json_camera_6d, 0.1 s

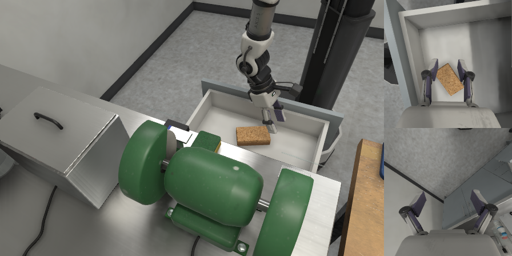R -106 -634 963, 11 62 78, 30 73 -62, 96. L 256 -15 795, 44 75 49, -61 66 -45, 44. Camera 1521, -11 -62 -78
{"right": {"position": [-0.106, -0.634, 0.963], "rotation": [0.948, -0.299, 0.106, 0.298, 0.726, -0.619], "gripper": 0.096}, "left": {"position": [0.256, -0.015, 0.795], "rotation": [0.658, 0.103, -0.746, -0.608, 0.657, -0.446], "gripper": 0.044}}

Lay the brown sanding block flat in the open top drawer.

{"right": {"position": [-0.106, -0.634, 0.963], "rotation": [0.948, -0.299, 0.106, 0.298, 0.726, -0.620], "gripper": 0.096}, "left": {"position": [0.248, -0.011, 0.815], "rotation": [0.762, 0.014, -0.647, -0.454, 0.724, -0.519], "gripper": 0.057}}
